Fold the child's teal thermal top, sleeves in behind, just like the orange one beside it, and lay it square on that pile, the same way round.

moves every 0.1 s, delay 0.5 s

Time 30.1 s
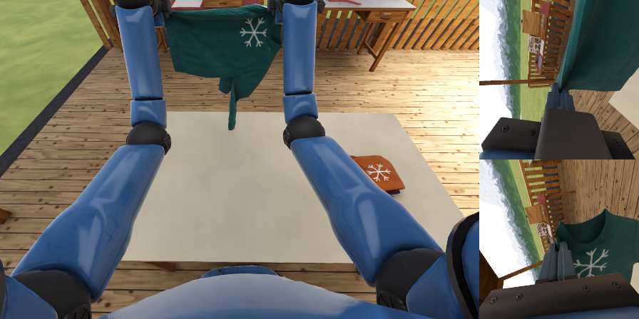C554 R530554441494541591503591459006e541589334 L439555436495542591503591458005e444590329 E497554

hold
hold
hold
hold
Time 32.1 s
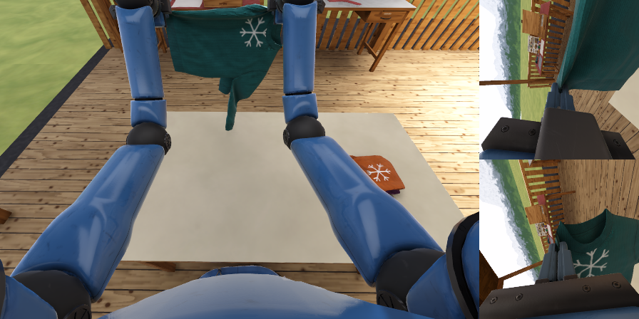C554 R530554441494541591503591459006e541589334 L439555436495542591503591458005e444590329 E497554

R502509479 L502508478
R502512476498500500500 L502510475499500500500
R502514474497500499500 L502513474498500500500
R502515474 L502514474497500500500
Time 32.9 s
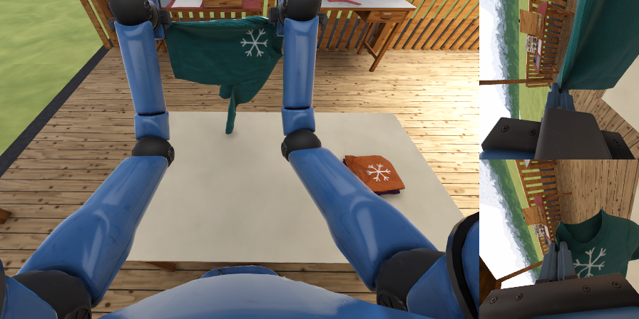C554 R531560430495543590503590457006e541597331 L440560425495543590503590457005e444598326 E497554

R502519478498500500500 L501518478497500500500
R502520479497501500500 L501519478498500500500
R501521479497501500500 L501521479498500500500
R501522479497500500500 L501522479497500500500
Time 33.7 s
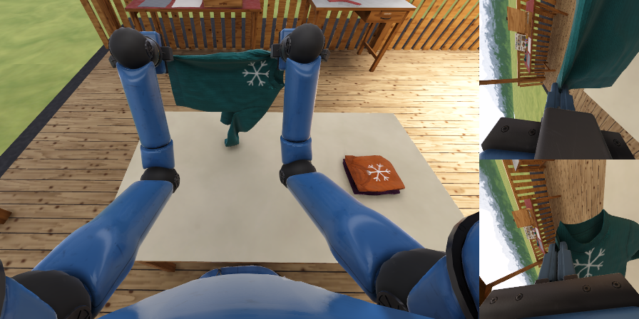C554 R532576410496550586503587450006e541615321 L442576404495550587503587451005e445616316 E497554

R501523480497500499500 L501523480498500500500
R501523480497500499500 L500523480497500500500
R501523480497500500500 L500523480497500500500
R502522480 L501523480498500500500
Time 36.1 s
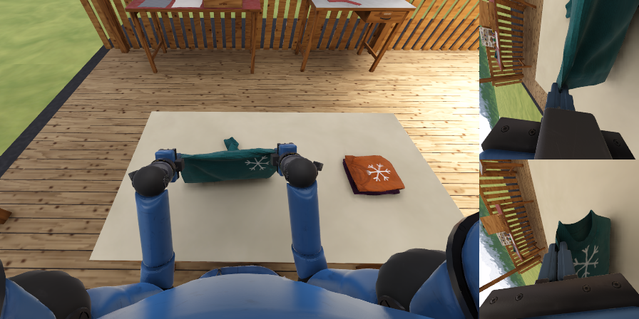C554 R535637357496563577504577437006e552653255 L445637351496563577503577437004e446653248 E497554

R501523481 L501522480
R501522481 L501523481
R501522480 L501523481
R501522480 L501522480
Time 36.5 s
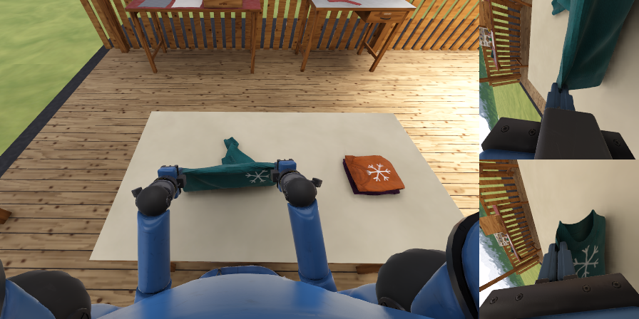C554 R536647348496564577504577436006e556653240 L445647342496564577503577436004e445652231 E497554

R501522480 L501522480
R501521480 L501521480
R502520480 L501520480
R502520479 L501520479
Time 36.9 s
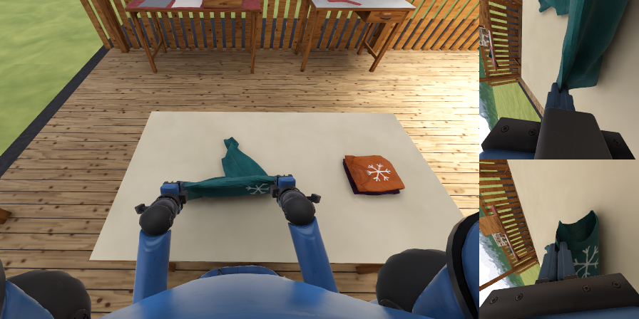C554 R536657340496564577504577436006e560650225 L446657333496564577503577436004e444649215 E497554

R501520478 L501520478
R501519478 L501519477
R501518477 L501518477
R501517476 L501517476
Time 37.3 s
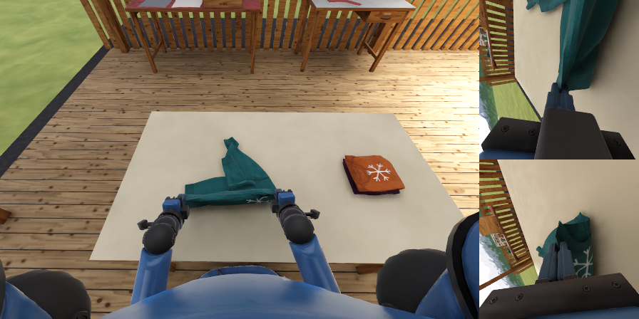C554 R537667331496564577504577436006e566645213 L446667324496564577503577436004e443644202 E497554

R501516477 L501517476
R502514480 L501514479
R501511483 L501511483
R500509486 L501508487
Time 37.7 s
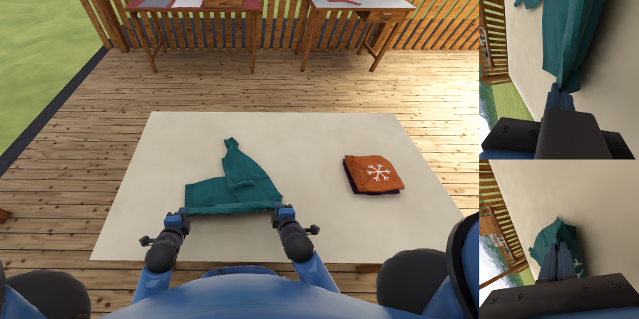C554 R537676321496564577504577437006e574639205 L447676314496564577503577436004e440637191 E497554

R501506491499501499500 L500506491
R501503496 L500503495
hold
L500500500
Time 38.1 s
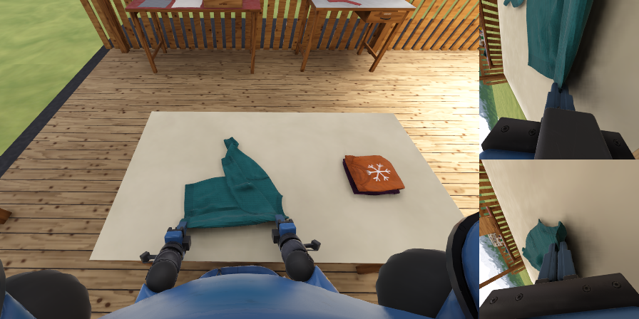C554 R538683311495564577504577437006e585634202 L447683305496564577503577436004e433630184 E497554

hold
hold
hold
hold
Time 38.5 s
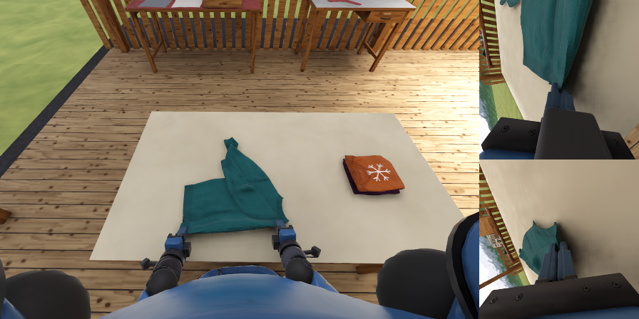C554 R538685308497564577504577436006e593632204 L447685301496564577503577436004e428628182 E497554

R500500497 L500500498
R500500495499500500500 L500500496499500500500
R500500494498499500500 L501501493498500499500
R501500492498499500500 L501501491497499499500
R501501490497500500500 L501501490497499500500
R501501489497500500500 L501501490497500500500
R500501490497500500500 L501500492497500500500
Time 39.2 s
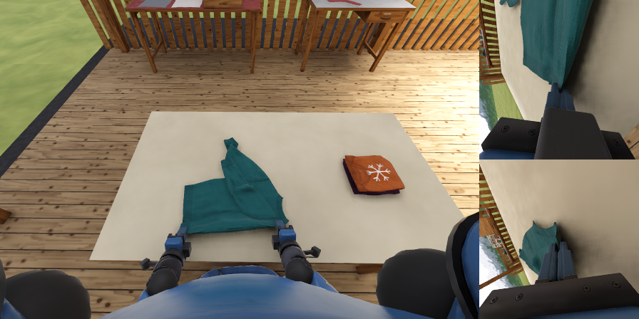C554 R538685307497564577504577436006e593631205 L447685301496564577503577436004e427627182 E497554

R501500492 L501500493
R501500494498500500500 L500500494498500500500
R500500496 L500501496
R500500498
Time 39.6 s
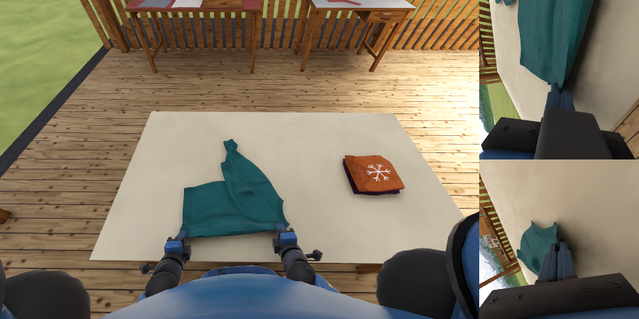C554 R538685304496567575504575434006e597630206 L448685297495567574504574433004e421626182 E497554

L500500499
hold
hold
hold
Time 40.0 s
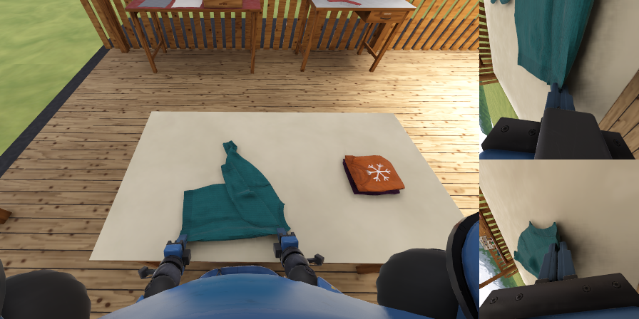C554 R539685300496569572504572431006e602628209 L448685294496569572504572431004e415624183 E497554

hold
R500500500500500500514 L500500500500500500516
hold
hold
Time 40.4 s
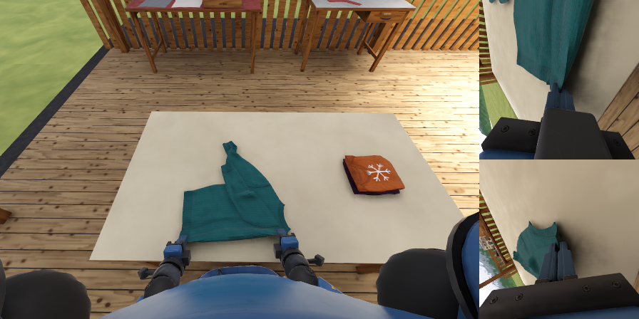C554 R539685300496569572504572431006e603628210 L448685294496569572504572431004e414624183 E497554

hold
hold
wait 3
R500498497498500500500 L501498498499500500500
R500497495497500500503 L501497495497500500503
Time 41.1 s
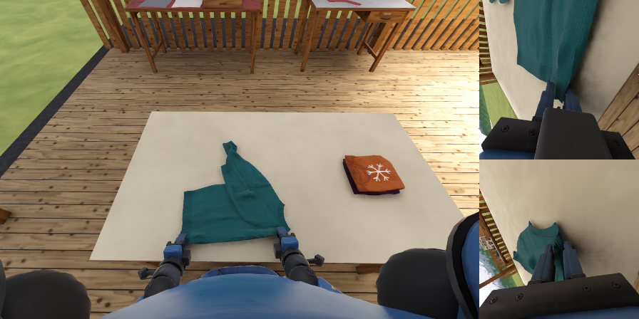C554 R539685300496569572504572431020e603628210 L448685294496569572504572431020e414624183 E497554

R501495493495500500500 L501495492495500499500
R501493491494500500504 L501493490494500499500
R501493490494500500500 L501493490494500500500
R501494491494500500500 L501494491494500500500
R501496493495500500500 L501496494495500500500
R500497495497500500500 L500497495497500500500
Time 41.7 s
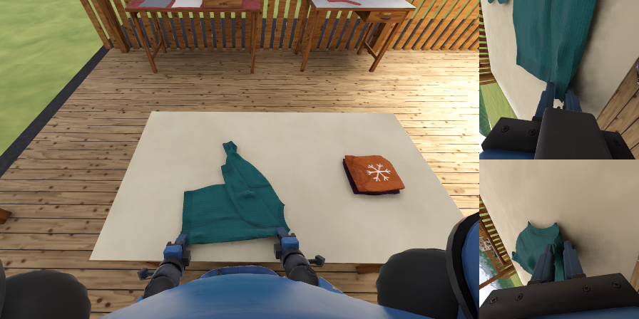C554 R539685299496571570504570429020e603628210 L448685293496571570504571429020e412623184 E497554

R500498497
hold
hold
hold
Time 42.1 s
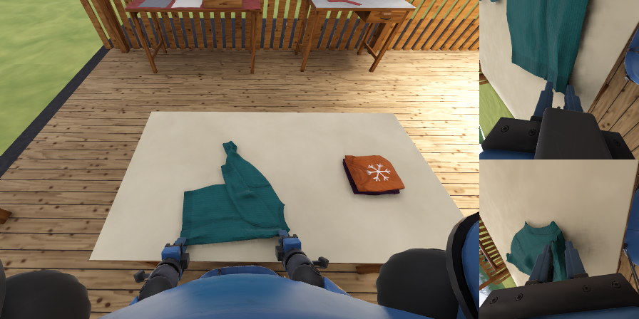C554 R539682295496577564504564423024e603626208 L449682288496577564505564423023e411622184 E497554

hold
hold
L500500501
hold
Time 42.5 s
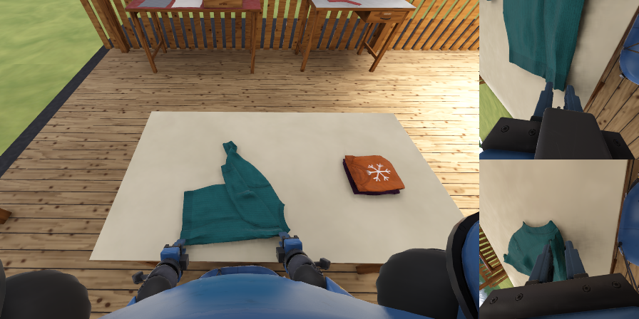C554 R539681293496579561504562421024e604626208 L449681287496579562505562421023e410621184 E497554

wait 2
R500498500 L500498500
R500494500e498495499 L500494500e504494497
R500488500e498488499 L500488500e504487497
R500481500e499482500 L500481500e502482499
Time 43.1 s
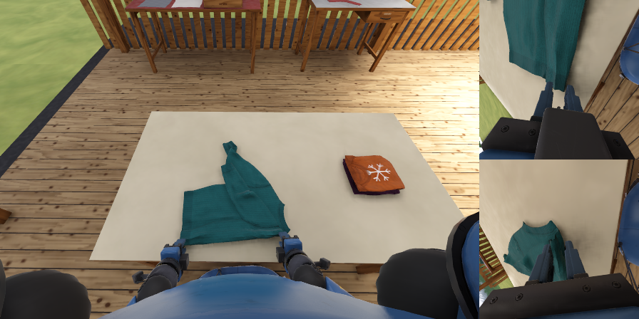C554 R539681293496579561504562421024e604626208 L449681287496579562505562421023e411622183 E497554

R500477500e500480500 L500477500e500479499
R500476500e500480500 L500476500e500479499
R500478500e500481500 L500478500e500480500
R500480500e500481500 L500480500e500481500
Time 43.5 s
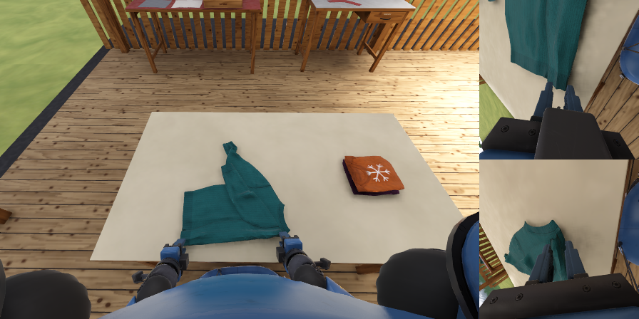C554 R539681293496579561504561421024e604627208 L449681287496579562505562421023e412622183 E497554

R500480500e499481500 L500481500e500481500
R500481500e499481500 L501482500e500481500
R500482500e499481501 L500481500e500480500
R500481500e500481501 L500481500500500500500e501480500
